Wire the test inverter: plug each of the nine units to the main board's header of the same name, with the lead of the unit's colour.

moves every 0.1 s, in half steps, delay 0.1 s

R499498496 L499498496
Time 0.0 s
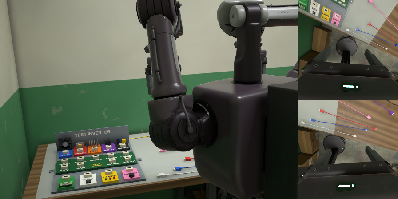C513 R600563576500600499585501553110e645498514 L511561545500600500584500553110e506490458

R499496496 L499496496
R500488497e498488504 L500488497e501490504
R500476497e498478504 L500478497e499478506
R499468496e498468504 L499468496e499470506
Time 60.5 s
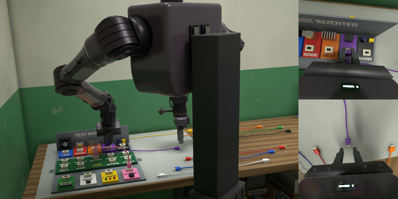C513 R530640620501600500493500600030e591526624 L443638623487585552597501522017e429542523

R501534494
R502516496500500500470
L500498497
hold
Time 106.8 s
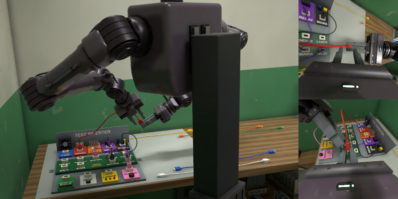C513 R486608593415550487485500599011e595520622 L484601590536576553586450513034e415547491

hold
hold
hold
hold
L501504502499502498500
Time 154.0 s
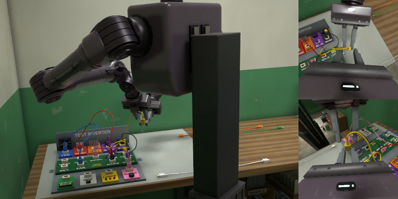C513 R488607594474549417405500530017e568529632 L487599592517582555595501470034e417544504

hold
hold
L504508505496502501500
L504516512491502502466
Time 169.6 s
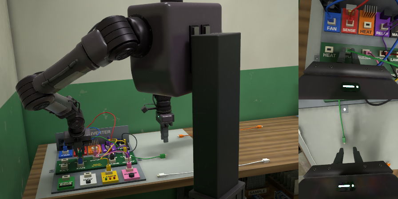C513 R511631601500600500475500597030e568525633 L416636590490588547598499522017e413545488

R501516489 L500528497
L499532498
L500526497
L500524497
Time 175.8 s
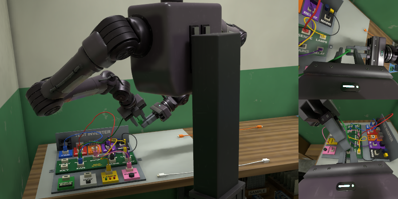C513 R486608593419550469464501593011e594518623 L485603593528577558580448531034e418551493

hold
hold
hold
R500498497501500502519
hold
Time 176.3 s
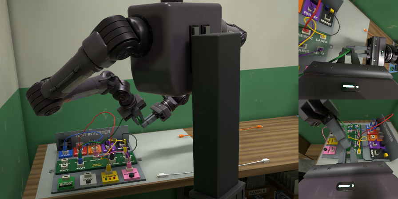C513 R486608593419550469464500593011e594518623 L485603593527577558580448531017e418551493

hold
hold
hold
hold
R502498499 L496498495
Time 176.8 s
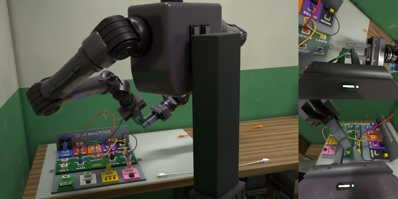C513 R486608593419550469464500593030e594518623 L485603593528577558580448530017e418551493

R519488505502500499500 L490486485498500501500
R537482514507496499500 L479474471500500503500
R542492528524482499500 L455476456499502508500e474470467
R538508541543470499500 L432484449498504514500e470462455
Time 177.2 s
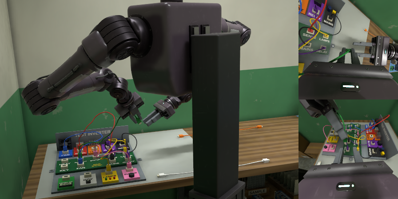C513 R491606596420552469461496592030e598514621 L481600589526577558581450531017e416549490

R531518549553462499500 L419490446497504515500e472460445
R530524550557458498500 L413492444496504518500
R530526550559456497500 L411492443495504519500
R530526550556454497500 L416494442496504518500
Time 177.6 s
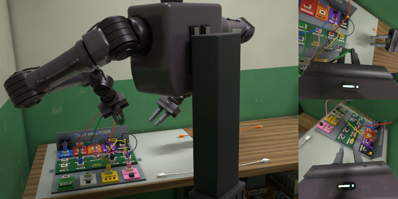C513 R499610607430565471437463568030e601511619 L463597577518582555588462529017e410540477

R532524551553452496500 L417500443496504518500
R532524551550450496500 L415506444496504518500
R530524550549448494500 L415518444495504519500e503468439
R530524550548446493500 L418526445494504518500e505470445
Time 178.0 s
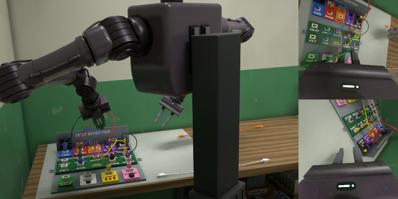C513 R506616619443578475418446520030e600511619 L444598565508585552593475527017e408533462

R531524552545444492500 L415530444495504517500e511474446
R531524552542442492500 L417534446496504518500
R532522551538440490500 L421536445495504519500
R531522549535438490500 L425536447495504517500
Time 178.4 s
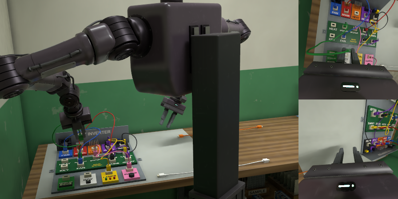C513 R512622631457588481418453466030e597512622 L425606553497587549596489524017e411527449

R531524552534438488500 L438542457496504514500
R534524552533436487500 L455550469497502510500
R532522551529434488500e468504520 L472556481498500507500
R532522551524434486500e462508520 L486558488
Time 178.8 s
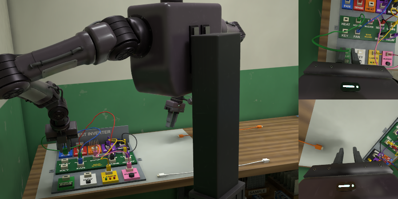C513 R520627643473596487444474422030e592515625 L412616545491588546597499522017e413525443

R532520554523434484500e464508518 L496558495
R536522548519434482500 L500558497
R530518550518436484500 L502552496
R529518546515442483500 L502540499
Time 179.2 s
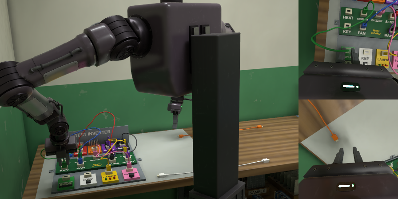C513 R527632655490599494488492401030e585516629 L411629545490588546597500522017e414530445

R523512535513454487500 L503522498
R516508523508466491500
R509504511503482495500 L502498496
L500498497
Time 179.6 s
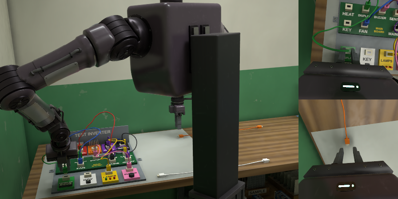C513 R531636663500600499520499402030e579517631 L411634545490588546597500522017e414533447

hold
R500498497
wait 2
L500506497
L500512497501502502500
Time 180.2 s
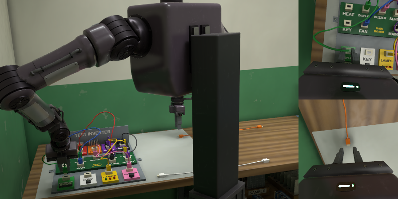C513 R531635663500600500520500402030e579518631 L411634545490588546597500522017e414533447

L502514499
L500512497
L500510497
L502514499e496502511
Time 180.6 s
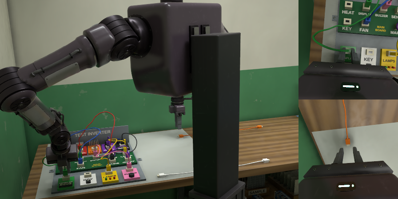C513 R531635663500600500520500402030e579518631 L411636544490588546598500522017e414534447

L502518499
L499522498499500498500
L499524498
L500524497
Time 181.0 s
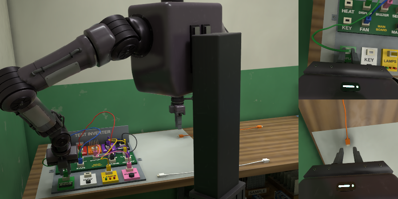C513 R531635663500600500520500402030e578518631 L411638545490588547598500522017e414534448

L500526497
L500524497
L500514497
L500506497
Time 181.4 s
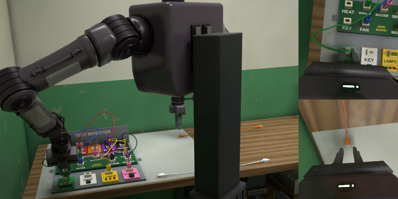C513 R531636663500600500520500402030e578518631 L411638544489587548598500522017e414535448

L500504497
hold
hold
hold
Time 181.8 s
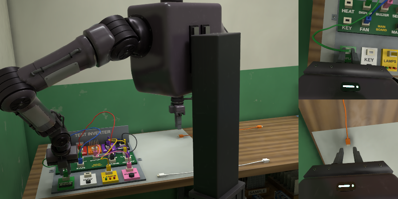C513 R531636663500600500520500402030e579518631 L411638545490588546598500522017e414534448

R500518497 L500502500500500500511
R500538497501498502500 L500500500
R499550496500496500500
R499550496502496499500
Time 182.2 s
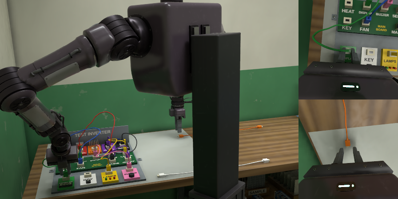C513 R531641663500600500521500402030e577519632 L411638545490588546598500522017e414534448

R499534496
R500514497501500502470 L500500497
R503504498
L502498496
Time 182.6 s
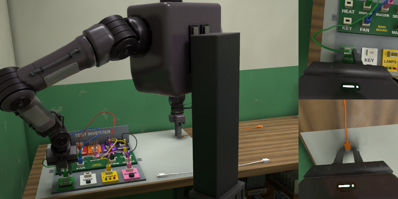C513 R531648662500600500523500403030e573523632 L411638545490588546598500522028e414534448

hold
hold
R499498498
R499494498 L500496497
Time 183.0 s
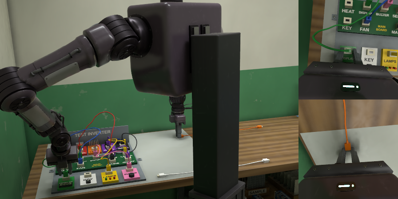C513 R531648662500600500523501403017e573523632 L411638545490588546598500522028e414534448

R500474497 L504482489
R498454491498506501500 L505464481500500500506
R490444475489526506500 L506444475
R478440459482544509500 L506428475
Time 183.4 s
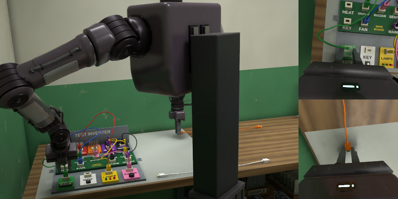C513 R530641661499600499518499402017e576521632 L412632542490588546598500522028e414532445

R472442448476556511500 L507418479
R468446444473562511500 L510414487502502499500
R467448442469562509500 L525418503503510498500
R467448442468560508500 L544426517502520496500
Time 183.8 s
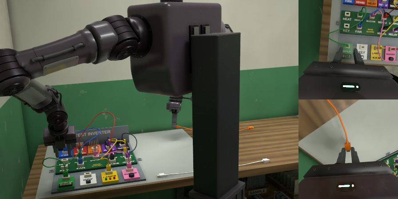C513 R524629650487598484475481405017e583517629 L414614539491588547598499520034e416522437

R467454442465560504500 L559440533503526495500
R466460438463560501500 L569452542507532492500
R464468434461558495500 L576460547509534493500e482508535
R461474431459556494500 L576460547511534494500
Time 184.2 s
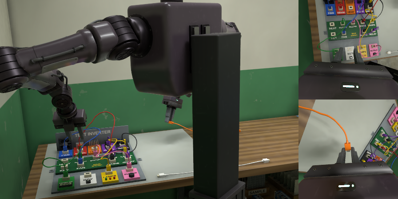C513 R516619637473591467438458434017e589515627 L428601547506586551600494499034e415521438

R460480427457554493500 L576462547512534493500
R460480427455554492500 L576466547512532493500
R460482427454552490500 L578474548513532494500
R460482430453550489500 L581482548516532495500
